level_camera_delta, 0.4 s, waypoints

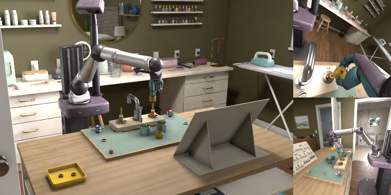R 39 503 1731, 0 100 0, 6 0 100, 30, tips 15 23 124, 24 68 126, 6 68 125, -10 43 56, -22 42 51. Base. Camera 674, 0 28 96, 100 -1 0

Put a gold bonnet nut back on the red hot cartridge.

R502529502500499503485t502516496i498489497m500494498r500500500l500500500
